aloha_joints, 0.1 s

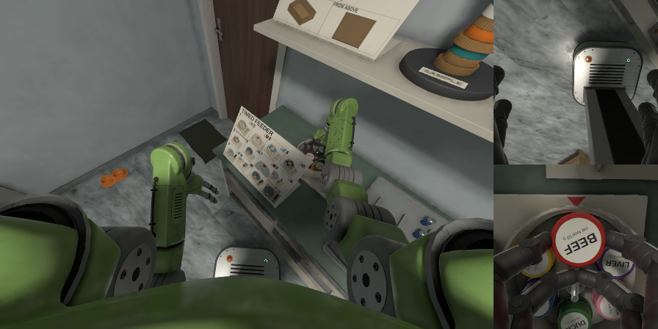R joints 14 43 6 52 124 152 58, 590 -295 117, -19 18 -97, 69 72 0, 43, tips 19 -26 147, 18 32 147, -18 6 141, -18 -5 140. L joints 3 -63 88 91 110 159 -163, 325 212 180, 0 0 -100, 0 -100 0, 126, tips 18 74 147, 18 -74 147, -18 -74 147, -18 74 147. Torso joints 753. Base. Camera 102 4 785, 53 3 -85, 6 -100 0
[0.059, -1.099, 1.542, 1.596, 1.920, 2.780, -2.851, 1.00, 0.018, 0.074, 0.147, 0.018, -0.074, 0.147, -0.018, -0.074, 0.147, -0.018, 0.074, 0.147, 0.250, 0.756, 0.105, 0.912, 2.164, 2.660, 1.011, 0.34, 0.019, -0.026, 0.147, 0.018, 0.032, 0.147, -0.018, 0.006, 0.141, -0.018, -0.005, 0.140, 0.753, 0.000, 0.000, 0.000]

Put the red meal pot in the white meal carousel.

[0.059, -1.099, 1.542, 1.597, 1.920, 2.780, -2.851, 1.00, 0.018, 0.074, 0.147, 0.018, -0.074, 0.147, -0.018, -0.074, 0.147, -0.018, 0.074, 0.147, 0.245, 0.766, 0.068, 0.928, 2.219, 2.612, 1.098, 0.22, 0.019, -0.001, 0.138, 0.018, -0.006, 0.133, -0.018, -0.007, 0.134, -0.018, 0.008, 0.133, 0.753, 0.000, 0.000, 0.000]
